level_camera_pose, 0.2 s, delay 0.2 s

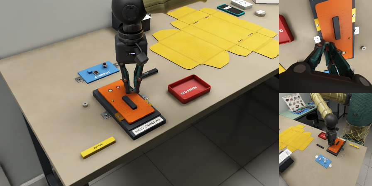R -17 488 626, 1 100 0, -99 1 -11, 13. Base. Camera 536, 1 64 77, 100 -1 0
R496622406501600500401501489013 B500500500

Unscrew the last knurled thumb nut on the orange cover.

R493622405500600500443500418008
